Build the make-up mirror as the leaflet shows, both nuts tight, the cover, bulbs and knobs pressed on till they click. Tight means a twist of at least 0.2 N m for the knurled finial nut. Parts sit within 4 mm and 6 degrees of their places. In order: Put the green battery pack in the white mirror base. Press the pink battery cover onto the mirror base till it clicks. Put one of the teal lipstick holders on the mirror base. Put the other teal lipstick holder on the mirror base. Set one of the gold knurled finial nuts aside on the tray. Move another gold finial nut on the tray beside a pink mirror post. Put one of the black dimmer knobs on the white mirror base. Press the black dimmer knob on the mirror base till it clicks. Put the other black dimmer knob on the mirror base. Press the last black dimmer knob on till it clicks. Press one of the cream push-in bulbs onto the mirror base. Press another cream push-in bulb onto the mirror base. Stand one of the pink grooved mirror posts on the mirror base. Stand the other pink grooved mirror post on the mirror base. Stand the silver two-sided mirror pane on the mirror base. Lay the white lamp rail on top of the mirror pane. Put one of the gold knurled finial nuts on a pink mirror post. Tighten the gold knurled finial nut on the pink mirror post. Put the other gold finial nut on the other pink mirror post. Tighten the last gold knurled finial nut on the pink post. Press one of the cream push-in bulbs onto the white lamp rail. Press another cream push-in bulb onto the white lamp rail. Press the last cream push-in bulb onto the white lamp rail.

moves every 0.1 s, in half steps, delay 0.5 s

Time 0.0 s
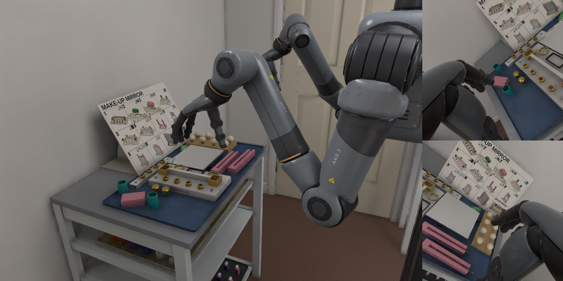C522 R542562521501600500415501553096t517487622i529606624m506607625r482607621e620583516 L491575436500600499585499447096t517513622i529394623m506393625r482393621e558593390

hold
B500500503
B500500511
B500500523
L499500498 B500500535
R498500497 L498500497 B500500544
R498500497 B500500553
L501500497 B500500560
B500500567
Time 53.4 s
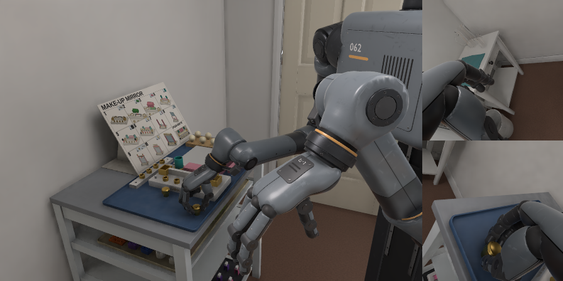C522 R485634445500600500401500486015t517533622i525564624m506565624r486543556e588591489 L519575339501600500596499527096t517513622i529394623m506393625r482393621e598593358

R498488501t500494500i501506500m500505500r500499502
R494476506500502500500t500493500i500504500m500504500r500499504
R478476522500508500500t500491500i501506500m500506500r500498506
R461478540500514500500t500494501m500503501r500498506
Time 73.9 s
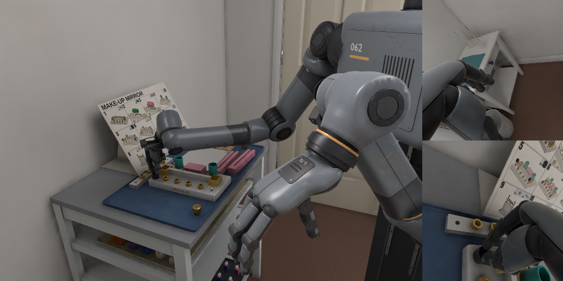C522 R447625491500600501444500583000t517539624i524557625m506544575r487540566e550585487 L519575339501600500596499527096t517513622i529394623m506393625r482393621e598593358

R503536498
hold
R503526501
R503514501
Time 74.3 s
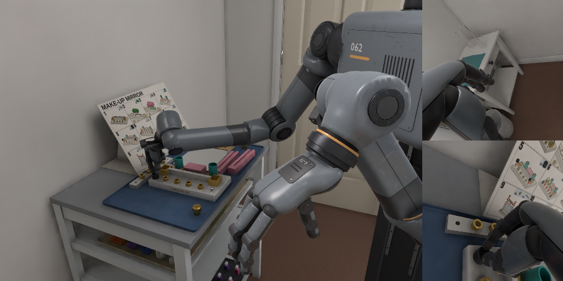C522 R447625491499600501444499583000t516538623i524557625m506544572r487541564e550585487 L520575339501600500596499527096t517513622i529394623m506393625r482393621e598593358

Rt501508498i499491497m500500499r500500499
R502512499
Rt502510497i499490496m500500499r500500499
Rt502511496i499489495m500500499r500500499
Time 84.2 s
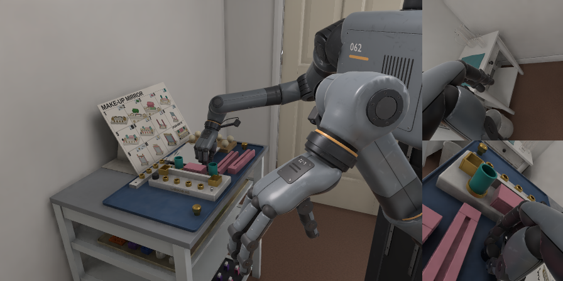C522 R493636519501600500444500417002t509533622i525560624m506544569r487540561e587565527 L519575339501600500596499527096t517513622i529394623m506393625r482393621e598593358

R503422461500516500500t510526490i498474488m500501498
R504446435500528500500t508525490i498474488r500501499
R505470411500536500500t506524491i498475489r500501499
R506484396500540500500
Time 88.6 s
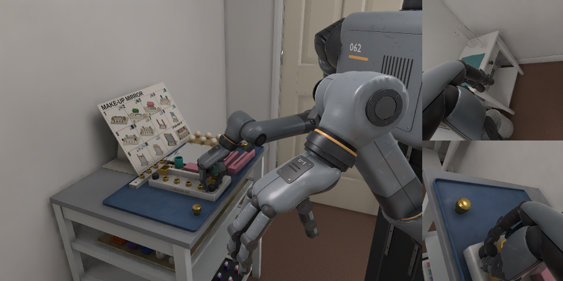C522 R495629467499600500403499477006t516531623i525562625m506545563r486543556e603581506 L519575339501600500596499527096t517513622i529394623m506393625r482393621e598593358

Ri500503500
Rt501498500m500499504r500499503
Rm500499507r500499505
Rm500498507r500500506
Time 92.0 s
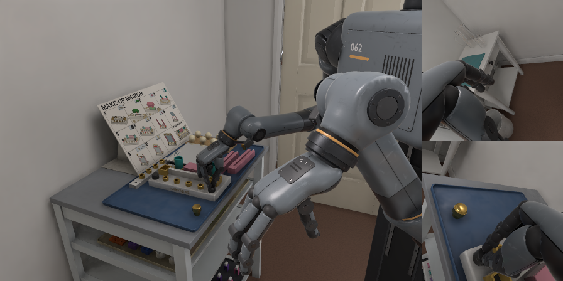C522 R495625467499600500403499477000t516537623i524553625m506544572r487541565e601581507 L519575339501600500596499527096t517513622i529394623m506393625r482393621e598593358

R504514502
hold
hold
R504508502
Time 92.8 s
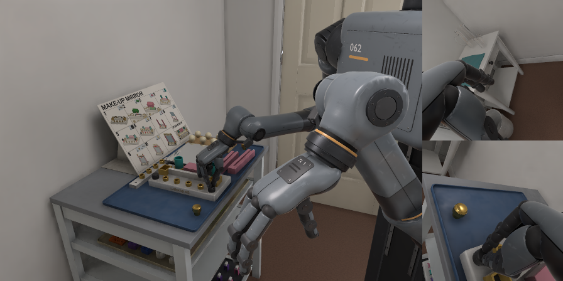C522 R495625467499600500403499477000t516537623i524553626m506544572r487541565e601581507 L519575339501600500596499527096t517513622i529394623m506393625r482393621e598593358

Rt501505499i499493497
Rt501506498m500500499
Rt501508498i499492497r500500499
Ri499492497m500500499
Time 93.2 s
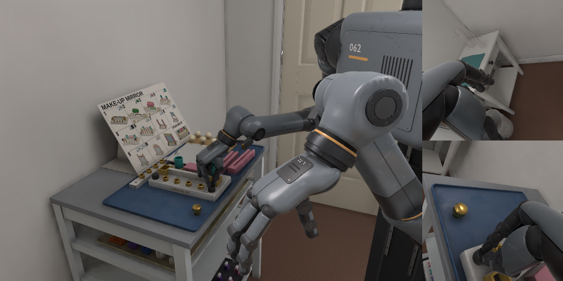C522 R495625467500600500403500477000t517539623i524553625m506544572r487541564e601581507 L519575339501600500596499527096t517513622i529394623m506393625r482393621e598593358

Rt501502500i500501500m500499503
Rt500483503i502522504m500502521r500500501
Rt500469503i504538503m500522544r500500502
Rt501459501i505548498m500555547r500500503
Rt501462497i503534495m500554530r500500503
Rt501475496i502520495m500537509
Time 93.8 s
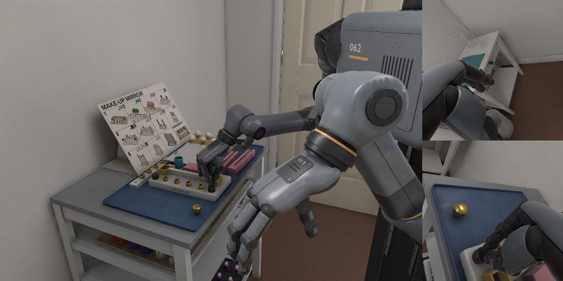C522 R495624467500600500403500477000t516541623i524550625m506544571r487541563e601581507 L519575340501600500596499527096t517513622i529394623m506393625r482393621e598593358

Rt500486497i501507498m500517500
Ri500502500m500510500
Ri500501500m500506500
R500498500
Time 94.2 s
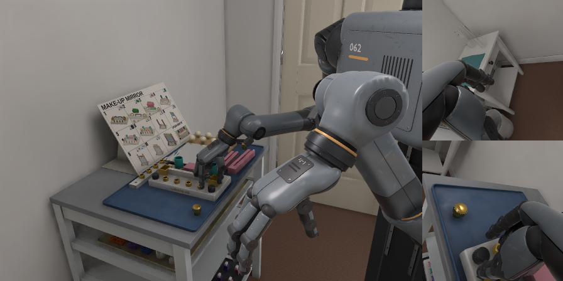C522 R495624467500600500403500477045t516513626i527586628m506564616r487541565e601581507 L519575340501600500596499527096t517513622i529394623m506393625r482393621e598593358

R500488500
R500476504t500508502i500497501m500497500
R497468518t500514502i499492502m500492500
R493466539500502500500t500516501i499489501m500489500
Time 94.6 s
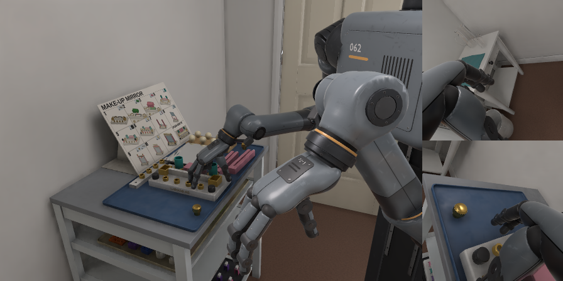C522 R495624467500600500403500477096t517488622i529606623m506605625r487541567e601581507 L519575340501600500596499527096t517513622i529394623m506393625r482393621e598593358

R488476565t500512500i499488500m500489500
R485490588500504500500t500510500i499490500m500489500
R482496599500506500500t500512500i499489500m500488500
R480498600i499489500m500488500
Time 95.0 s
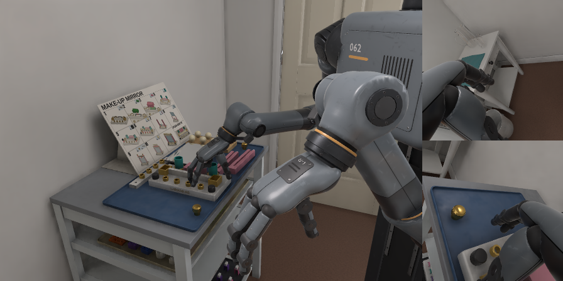C522 R495621468500600500403500477096t517491623i529604624m506605625r487541567e601580509 L519575339501600500596499527096t517513622i529394623m506393625r482393621e598593358

R480496600500504500500i499490500m500488500
R480496600500506500500t500503500i500496500m500495500
R481498602502506499500t500502500i500495500m500495500
R483498601503504501500t500502499i500497499m500497499
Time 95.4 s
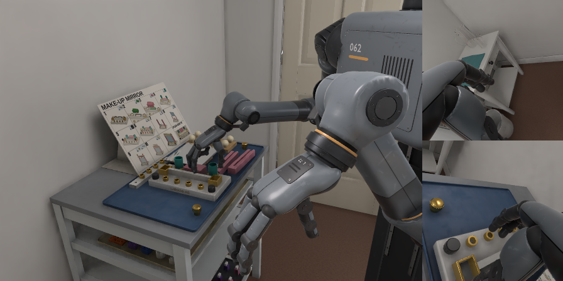C522 R493617481500600500402500479069t517506624i528591625m506593625r487541567e601576513 L519575339501600500596499527096t517513622i529394623m506393625r482393621e598593358

R482496599501504502500t501514498i499491499m500491498r500500498
R482496599500506500500t500502500i500498500m500498500r500499500
R480496600500506500500t500498501i500501501m500501501
R480496600i500504500r500500501
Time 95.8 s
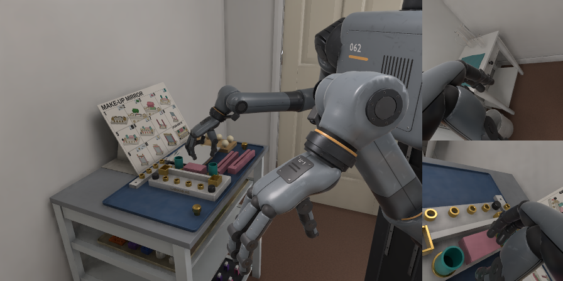C522 R488616506501600500401501483047t517516624i526579625m506579625r487541567e599569521 L519575339501600500596499527096t517513622i529394623m506393625r482393621e598593358

R480496600501504502500i500502500m500502500
R481496602503506501500
R483496601502506499500
R482496599500506500500
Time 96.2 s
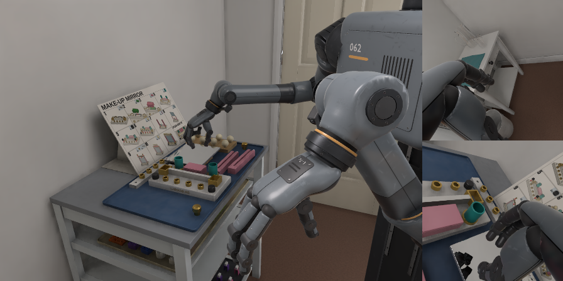C522 R484616526501600500401501486032t518524623i526572624m506573624r487540566e597566525 L519575340501600500596499527096t517513622i529394623m506393625r482393621e598593358

R481498597
R482502592503504501500
R487516573503504501500
R493530551
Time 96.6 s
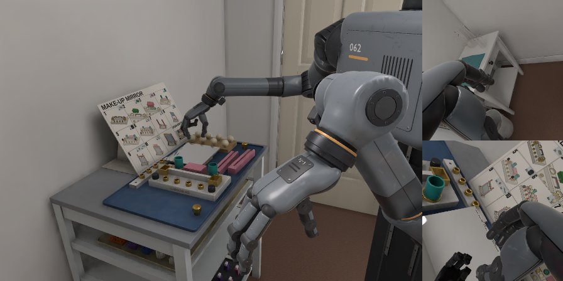C522 R480615548501600500401501489041t517518624i526576625m506576625r487540567e589562529 L519575340501600500596499527096t517513622i529394623m506393625r482393621e598593358

R495530526500502500500
R498526508
R501516502
hold
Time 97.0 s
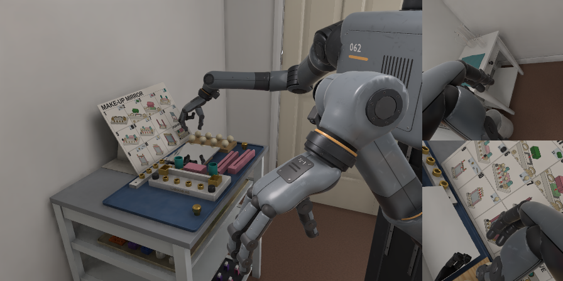C522 R476615570501600500400501492041t517518624i526576625m506576625r487540567e577558531 L519575340501600500596499527096t517513622i529394623m506393625r482393621e598593358

hold
R500508500
R499518498502500499500
R499528498
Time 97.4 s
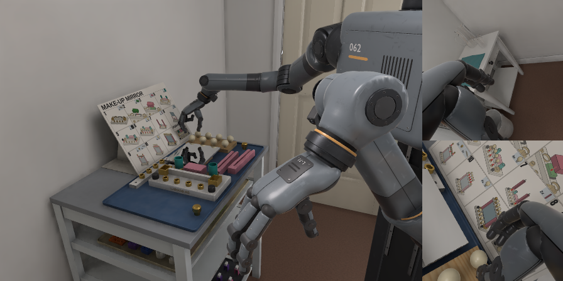C522 R475622577501600499400501493041t517518624i526576625m506576625r487540567e569559530 L519575340501600500596499527096t517513622i529394623m506393625r482393621e598593358

R500532500t500504500i500497500m500497500
R500526500t500510500i499491500m500492500
R502520499t500513500i499488500m500488500
R502510499t500506500i499489500m500489500
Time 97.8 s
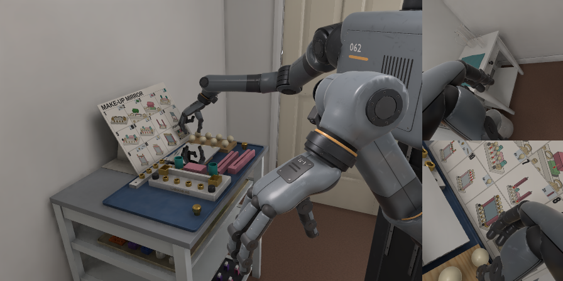C522 R475622577501600500400501493041t517518624i526576625m506576625r487540567e568559529 L519575340501600500596499527096t517513622i529394623m506393625r482393621e598593358

R500502500m500495500
Rt501516495i499493498m500495497r500500499
Rt503532488i499488495m500489494r500500497
Rt505539483i499483493m500485493
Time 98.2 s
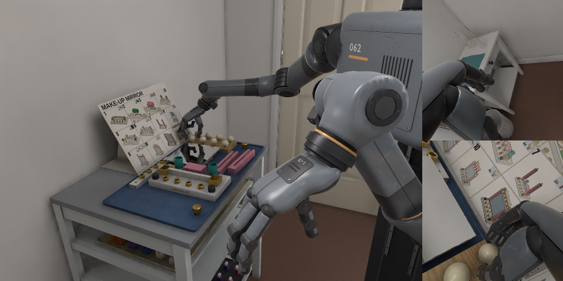C522 R475629577501600500400501493034t517522624i526573625m506573625r487540567e566561528 L519575340501600500596499527096t517513622i529394623m506393625r482393621e598593358

Rt505537483i498481493m500483492r500500497
R500498500t505538481i498479492m500481491r500500497
R500488500r500500497
R498472497t505536483i498480493m500482492r500500497
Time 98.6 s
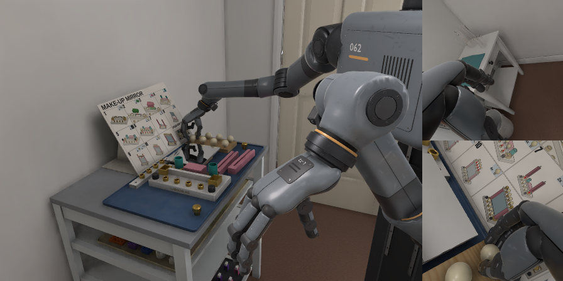C522 R475630577501600500400501493022t517526624i525565625m506566625r487540567e566561527 L519575339501600500596499527096t517513622i529394623m506393625r482393621e598593358

R496458481
R494452462t505533485i499482493m500483492r500501497
R487460431t505531486i499483494m500484493
R482474406t505530487m500485493r500501498
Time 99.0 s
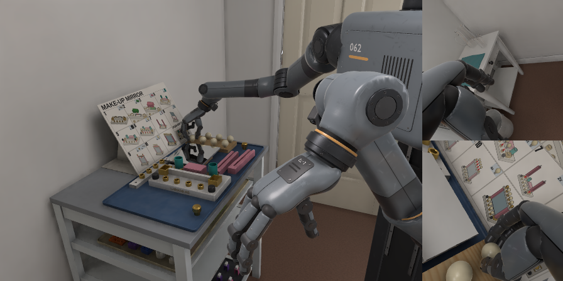C522 R475630577501600500400501493019t517530623i525566625m506567624r487540563e566561528 L519575339501600500596499527096t517513622i529394623m506393625r482393621e598593358

R477482395t505530488m500485494r500501498
R476482393i499484495
R479484394r500501499
R479484394
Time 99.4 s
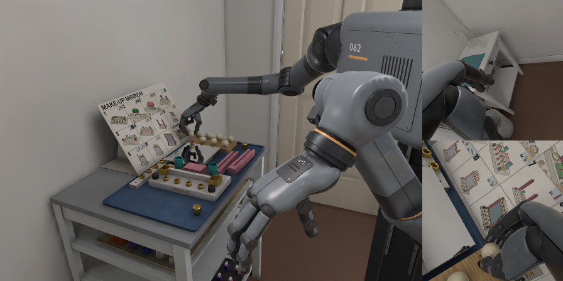C522 R474621571501600501400501494019t516530623i525566625m506567624r487541559e574560530 L519575340501600500596499527096t517513622i529394623m506393625r482393621e598593358

R479482394
R479482394
R479482394
R477482395
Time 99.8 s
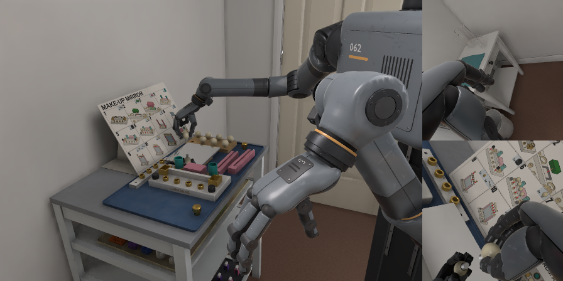C522 R469616548501600501400501494020t517530623i525566625m506566624r487542556e578564528 L519575340501600500596499527096t517513622i529394623m506393625r482393621e598593358

R477482395
R479484394
R480494396
R480508403
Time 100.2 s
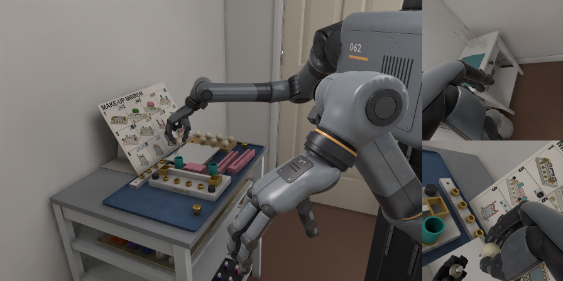C522 R465613527501600501400501494020t517530623i525566625m506567624r486543556e577567525 L519575340501600500596499527096t517513622i529394623m506393625r482393621e598593358

R485532428
R491552457
R496548481
R499532494
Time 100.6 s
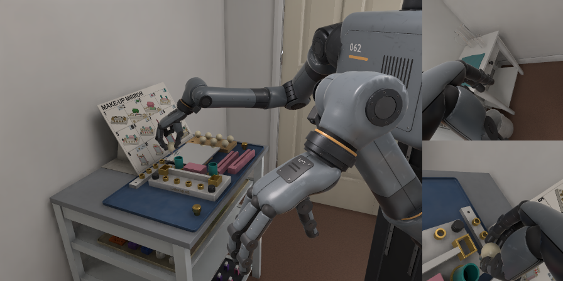C522 R459609501501600501400501494020t517530623i525566625m506567624r486543556e569572519 L519575340501600500596499527096t517513622i529394623m506393625r482393621e598593358

R502516499
hold
hold
R500500500
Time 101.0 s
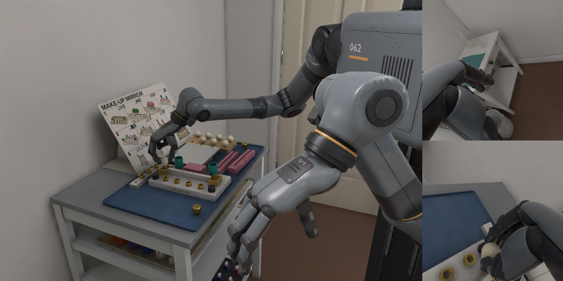C522 R456615487501600501400501494020t517530623i525566625m506567624r486543556e566576514 L519575339501600500596499527096t517513622i529394623m506393625r482393621e598593358

R500502500
R499508498
R499514498499500503500
R499516498
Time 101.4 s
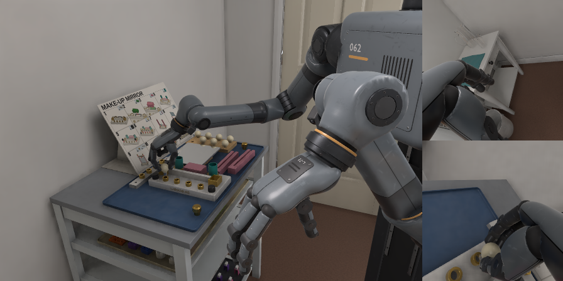C522 R456620487501600501400501494020t517530623i525566625m506567624r486543556e566577513 L519575340501600500596499527096t517513622i529394623m506393625r482393621e598593358

R502516499
R500510500
hold
hold
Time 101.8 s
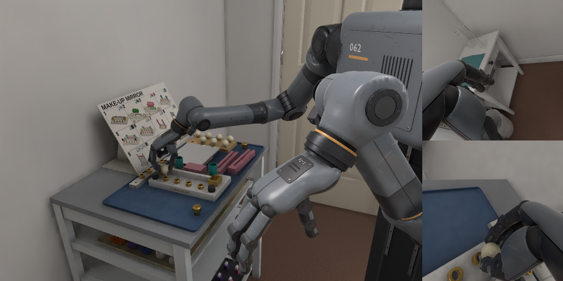C522 R456621486501600500400501494020t517530623i525566625m506567624r486543556e566577513 L519575340501600500596499527096t517513622i529394623m506393625r482393621e598593358

hold
R500508500
R500516500i499483494
R500518500
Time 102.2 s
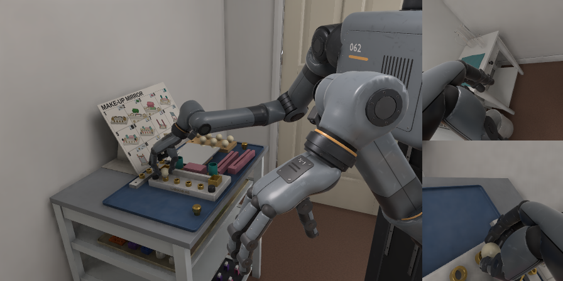C522 R456624486500600500400500494020t517530623i525566625m506566624r486543556e567578512 L519575340501600500596499527096t517513622i529394623m506393625r482393621e598593358

R500524500
R500526500t504531487i499482494m500484493
R501524502t504533486
R501514502t504534485
R501506502t505536484i498481493m500483493
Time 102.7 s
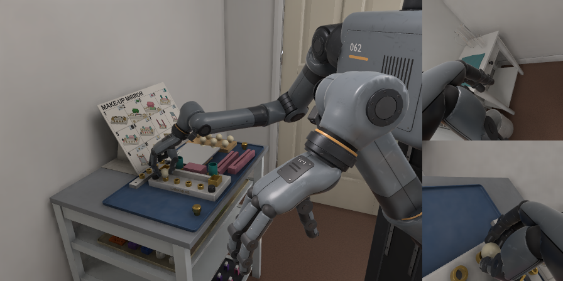C522 R456625486499600500400499494020t517530623i525566625m506566624r486543556e567578512 L519575339501600500596499527096t517513622i529394623m506393625r482393621e598593358

R500498500
R500492500
R500492500
Rt504534484i499482493
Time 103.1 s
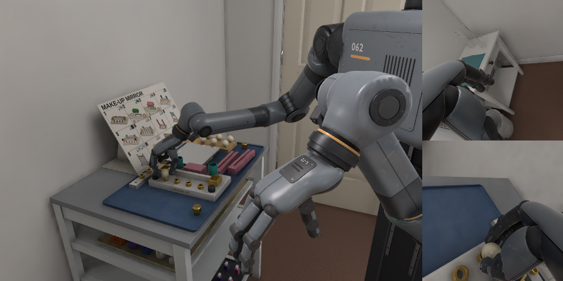C522 R456625486499600501400499494020t517530623i525566625m506566624r486543556e567579511 L520575339501600500596500527096t517513622i529394623m506393625r482393621e598593358

hold
Rt504533486i499483494m500484493
Rt503525491i499487496m500488495
R500494500t501509498i500496499m500496499
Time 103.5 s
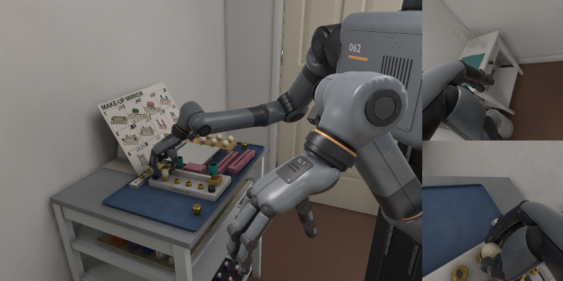C522 R456625486500600500400500494019t517530623i525566625m506566624r486543556e567578512 L519575340501600500596499527096t517513622i529394623m506393625r482393621e598593358

R500496500t500499500i500501500m500501500
R500498500i500501500
R500500500t500499500i500502500m500502500
Rt500499500i500503500m500503500
R502500499t500494500i501506500m500506500r500499502
R502490499t500491499r500499505
R502478503t500496500i500501500m500501500r500498506
R508468518t500495500i500504500m500503500r500498506
